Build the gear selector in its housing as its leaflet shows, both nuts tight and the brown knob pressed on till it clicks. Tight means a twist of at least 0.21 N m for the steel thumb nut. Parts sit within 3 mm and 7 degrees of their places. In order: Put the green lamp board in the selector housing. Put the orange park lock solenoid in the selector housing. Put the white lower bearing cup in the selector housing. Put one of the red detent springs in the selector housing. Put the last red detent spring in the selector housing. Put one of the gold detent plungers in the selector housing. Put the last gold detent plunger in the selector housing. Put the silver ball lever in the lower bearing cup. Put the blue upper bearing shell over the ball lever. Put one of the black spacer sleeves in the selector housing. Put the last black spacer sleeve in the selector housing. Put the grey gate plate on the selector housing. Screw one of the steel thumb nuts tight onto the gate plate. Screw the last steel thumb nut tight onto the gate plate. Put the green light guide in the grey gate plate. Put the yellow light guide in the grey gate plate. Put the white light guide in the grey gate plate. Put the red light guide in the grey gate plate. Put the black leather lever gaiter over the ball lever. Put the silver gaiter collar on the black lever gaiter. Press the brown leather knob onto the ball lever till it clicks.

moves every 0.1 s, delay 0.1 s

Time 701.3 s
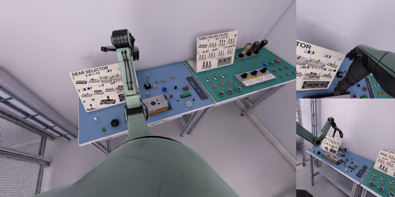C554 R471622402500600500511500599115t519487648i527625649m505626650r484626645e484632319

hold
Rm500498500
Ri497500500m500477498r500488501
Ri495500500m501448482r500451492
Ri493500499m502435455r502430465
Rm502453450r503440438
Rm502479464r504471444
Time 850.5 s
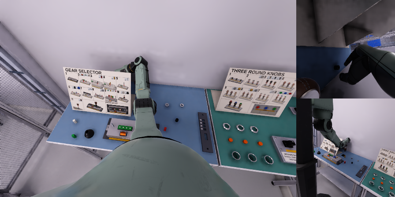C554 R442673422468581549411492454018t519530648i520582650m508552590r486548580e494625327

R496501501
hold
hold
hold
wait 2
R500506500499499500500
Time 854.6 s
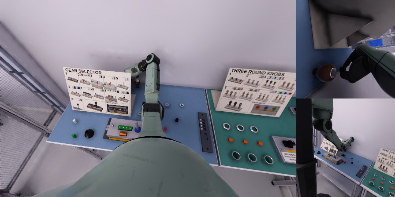C554 R466665418473582551410497456005t519537648i521570650m508553577r486550569e504631322

R528481494506502497500m500501499r500501499
R530484494503501498500
R524489497
R512495499
hold
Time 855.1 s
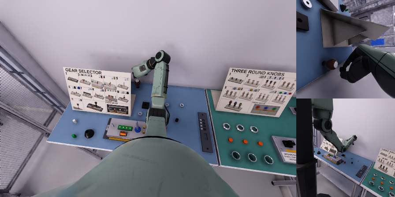C554 R481656415478578559409505459006t519537648i521570650m508554576r486551568e510635318

R499500500
hold
R500498500
R500491500e500492500
R500483500e500483500
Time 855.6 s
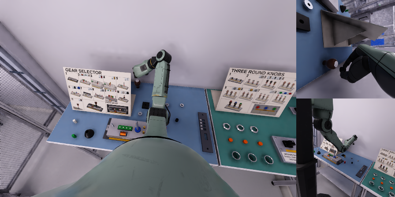C554 R482655415478578558409505459006t519537648i521570650m508554576r486551568e510635318

R500478500e500478500
R500479500e500479500
R500484500e500483499
R500493500e500491499
hold
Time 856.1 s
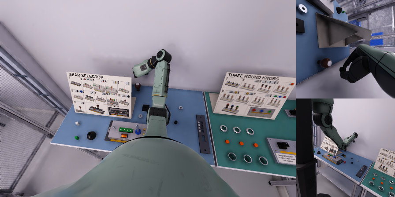C554 R482655415478578558409505459006t519537648i521570650m508554576r486551568e510635318

hold
hold
hold
R509500490501500501500
R519500478
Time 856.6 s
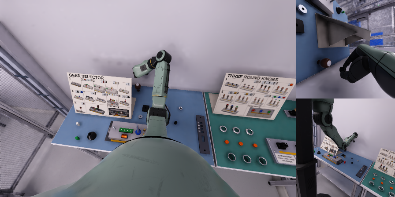C554 R482655415478578558409505459006t519537648i521570650m508554576r486551568e510635318

R523502463503499502500t503515496i502487496
R521503451505498504500
R514506443505497505500
R504506441504496505500
R494506442503496504500
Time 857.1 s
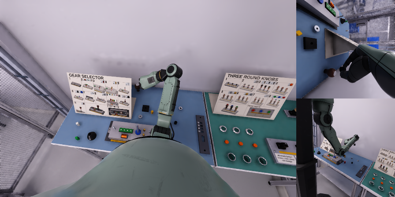C554 R492657391472572564410503457006t520538648i521571650m508554576r486551568e514649300

R486506442503496504500
R479506444501496503500
R473506446499496502500
R468506449498496502500
R465505452497496502500
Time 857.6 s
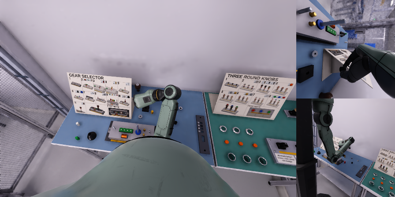C554 R482660360465568564413500451006t521538648i521571650m508554576r486551568e508661273

R462505454494495500500
R460505456493495499500
R458505459491496499500
R457505461490496499500
R459506466490496498500
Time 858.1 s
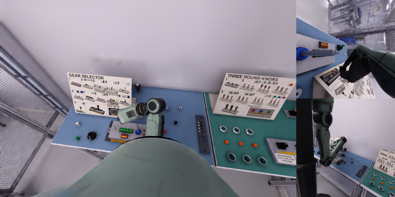C554 R463662337462575555416496447006t521538648i521571650m508554576r486551568e501665255

R464508472491496498500
R475512482
R487514491498499501500
R495510496499499501500t501513496i502485495
R499504499
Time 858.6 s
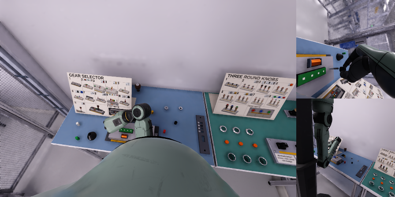C554 R447669324462582544418492444006t521538648i521571650m508554576r486551568e500665247

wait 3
R500500500
hold
hold
R499501500
R498502499
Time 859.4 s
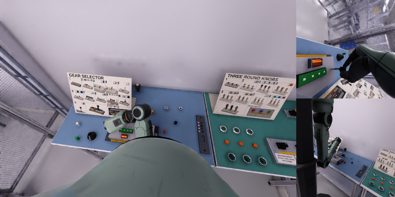C554 R446669324462582543418492443006t520538648i521570650m508554576r486551568e500665247

R498503499
R498503499
R499504500
R500504500
R500504500
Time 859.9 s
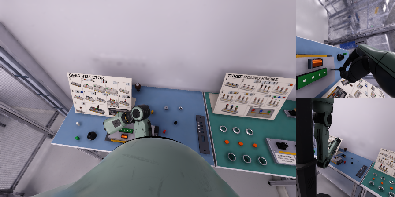C554 R445671324462582543418492443006t520538648i521570650m508554576r486551568e500665246

R500505500
R500506500
R500506500
R500508500
R500511500
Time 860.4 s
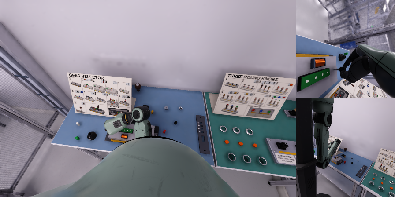C554 R445674324462582543418492443006t520538648i521570650m508554576r486551568e500665244

R500516499
R500519499
R500515500
R500508500
hold
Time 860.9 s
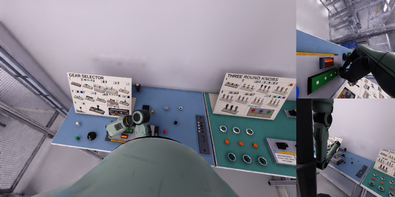C554 R445682324462582543418492443006t520538648i521570650m508554576r486551568e501665241

hold
R500500500
hold
Rt500510497i502489496
Rt500503499i501496499
Rt500499500i500501500
hold
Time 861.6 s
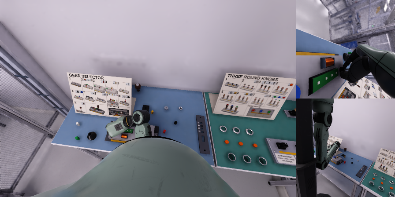C554 R445683324462582543418492443007t520536648i522571650m508554576r486551568e501665240

Ri499501500
Rt501499500i500501500
Rt500497500i499503500
Rt500494500i499508499m500499503r500499503
Rm500497505r500498507
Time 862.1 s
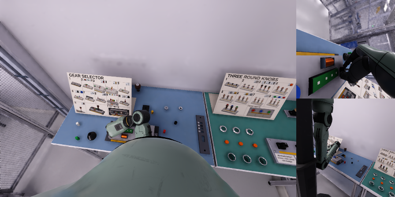C554 R445683324462582543418492443011t520534648i521574650m508554576r486551568e501665240

Rt499498500i499505500m500499509r500497508
Rt500501500m500500505r500498508
Rt500502500m500500504
R500498500i500499500m500500503r500500503
R500490500
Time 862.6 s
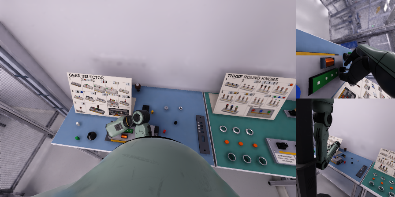C554 R445683324462582543418492443016t520532648i520581650m508552585r486548578e501665240

R501481501m500500503
R504470503499502499500m499500503r500500501
R510464507498506498500
R522473516495514497500m500501502
R533487525492522495500m500501501
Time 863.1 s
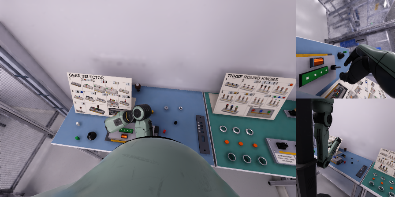C554 R449669326467583544414493449015t520532648i520580650m508551589r486548580e500665246

R539495529490525495500
R541498530489526496500
R541499531489526496500
R542500531489526497500
R543500531489526498500
